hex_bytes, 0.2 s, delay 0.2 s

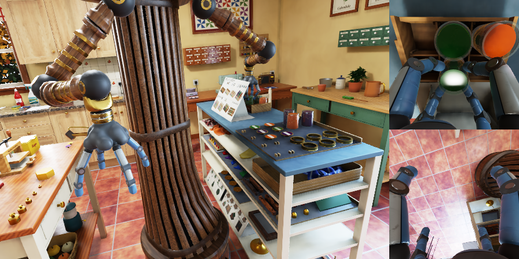R -279 349 634, 0 100 0, 73 0 68, 195, tips 0 -110 179, 109 0 179, 0 109 179, -109 0 179. L 415 404 1859, 0 100 0, 86 0 -52, 60, tips 0 40 178, 41 0 179, 0 -40 178, -39 0 178. Base. Camera 505, -3 33 94, 100 9 0

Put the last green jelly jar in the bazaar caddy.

8008008008008008000008008008008008008008008008008008008007FB7FE80A800800800C4A800800800800800800800800800800800800800800800
